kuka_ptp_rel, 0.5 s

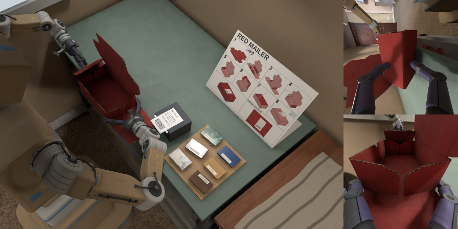R joints 42 39 -63 92 -28 21 130, 411 -42 780, 16 96 -24, 99 -17 0, 126, tips 0 -83 139, 0 84 140. L joints 80 48 -103 63 -33 72 34, 440 229 829, -9 -95 -30, 4 30 -95, 45, tips 0 31 146, 0 -30 147. Torso joints 387. Base. Camera -8 -754 1985, 39 37 -84, 69 -73 0

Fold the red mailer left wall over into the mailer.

R: PTP_REL {A1 -0.10, A2 0.15, A3 0.02, A4 0.05, A5 0.02, A6 0.10, A7 -0.06}
R: SET_thumb({thumb_x 0.0, thumb_y -19.7, thumb_z -4.1})
R: SET_index({index_x 0.0, index_y 29.1, index_z -2.1})
L: PTP_REL {A1 -0.10, A2 -0.20, A3 0.13, A4 -0.09, A5 0.05, A6 -0.13, A7 0.09}
L: GRIP(44.5)
